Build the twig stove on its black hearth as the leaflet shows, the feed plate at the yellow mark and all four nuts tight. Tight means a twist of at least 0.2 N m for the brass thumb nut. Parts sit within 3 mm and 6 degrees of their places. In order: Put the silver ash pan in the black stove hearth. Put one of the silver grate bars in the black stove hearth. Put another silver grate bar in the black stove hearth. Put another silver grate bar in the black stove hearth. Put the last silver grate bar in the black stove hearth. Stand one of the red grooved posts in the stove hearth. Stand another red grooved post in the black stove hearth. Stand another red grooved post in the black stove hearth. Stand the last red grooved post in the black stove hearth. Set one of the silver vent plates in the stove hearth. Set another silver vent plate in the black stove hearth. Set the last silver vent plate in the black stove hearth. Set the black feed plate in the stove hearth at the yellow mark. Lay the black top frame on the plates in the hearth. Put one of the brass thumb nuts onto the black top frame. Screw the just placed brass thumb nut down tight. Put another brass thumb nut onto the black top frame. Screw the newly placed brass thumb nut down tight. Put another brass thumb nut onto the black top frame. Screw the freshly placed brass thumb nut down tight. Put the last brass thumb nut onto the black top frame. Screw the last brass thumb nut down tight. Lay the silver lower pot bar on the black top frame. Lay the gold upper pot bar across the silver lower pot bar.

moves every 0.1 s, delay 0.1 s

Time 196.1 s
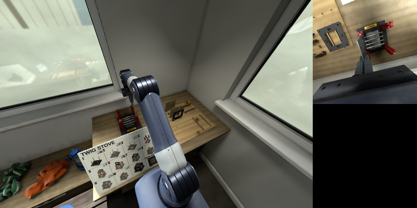C544 R451645405500600499409500458002e490562333

R501505500
R500504499
R501503499
hold
hold
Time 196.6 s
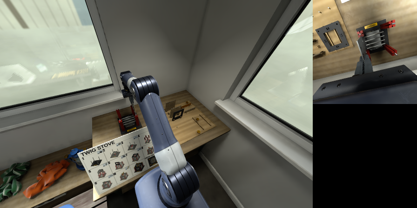C544 R451647405500600500409500458002e489562333

hold
R501506499
R501516499
R501527499
R501535500
R501540499
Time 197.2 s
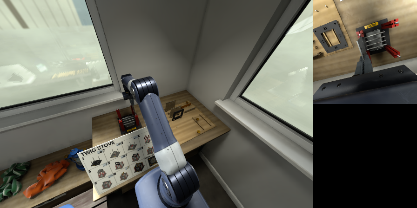C544 R451657405500600500409500458002e488566336

R501540499
R501536499
R501530499
R501520499
R501510499
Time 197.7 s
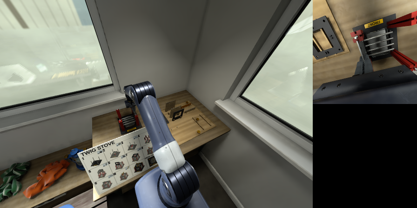C544 R451677405500600500409500458002e486574341

R501503499
hold
hold
R501501499500500500511
hold
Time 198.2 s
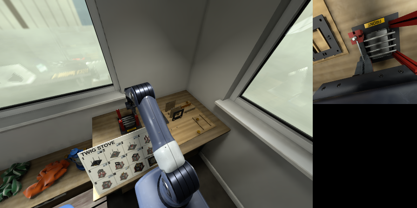C544 R451678405500600500409500458004e485574341

hold
hold
hold
hold
hold
